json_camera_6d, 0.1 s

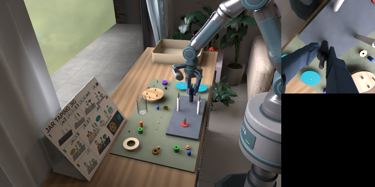R 277 -9 1312, 8 82 56, -98 18 -13, 23. Base. Camera 856, -8 -82 -57
{"arm": {"position": [0.277, -0.009, 1.312], "rotation": [0.202, 0.537, -0.819, -0.976, 0.175, -0.126], "gripper": 0.023}, "base": [0.000, 0.000, 0.000]}

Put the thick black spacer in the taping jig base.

{"arm": {"position": [0.278, -0.002, 1.316], "rotation": [0.202, 0.539, -0.818, -0.977, 0.174, -0.127], "gripper": 0.013}, "base": [0.000, 0.000, 0.000]}
